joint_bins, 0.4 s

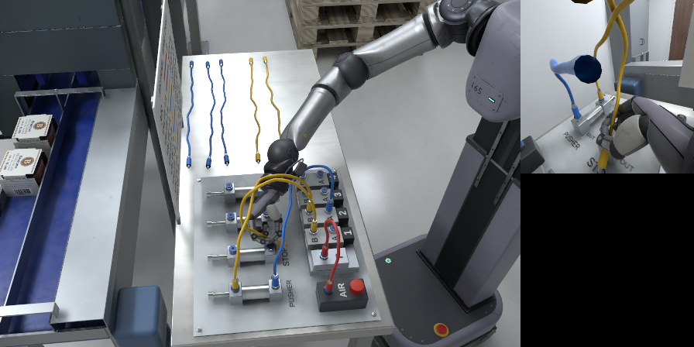R joints 51 27 116 66 91 21 -149, 636 25 64, 2 85 -53, 100 -3 0, 0, tips 14 35 92, 16 43 92, 5 37 62, -8 34 55. Torso joints 845. Base. Camera 897 544 893, -29 -62 -73, -91 42 -1

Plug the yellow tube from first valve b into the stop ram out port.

127 127 129 125 131 129 123 0 129 133 124 129 124 125 128 128 125 128 128 125 128 128 128 128
